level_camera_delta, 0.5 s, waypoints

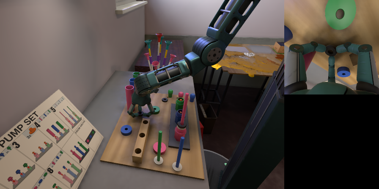R -19 528 590, -6 100 4, 9 4 -100, 30, tips 0 -26 136, 19 11 136, -19 11 136. Base. Camera 549, -1 56 83, 100 2 0

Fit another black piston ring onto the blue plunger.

R527452471497488495485t500502499i497498498m503498499 B500500500
